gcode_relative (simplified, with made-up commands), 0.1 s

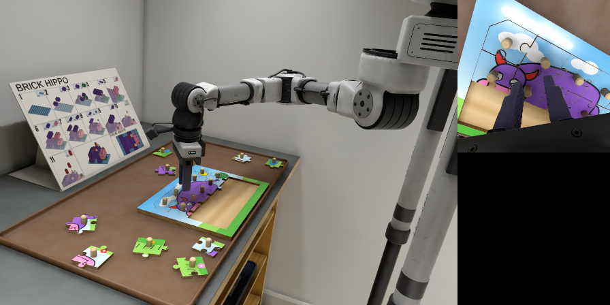R 661 68 65, 0 -2 -100, 66 -75 1, 27. Base. Camera 273 839 482, 32 -88 -35, -92 -37 10

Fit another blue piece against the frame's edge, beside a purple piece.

G91 G1 X3.4 Y26.8 Z0.0 A0.1 B-0.2 C0.9 S26.8
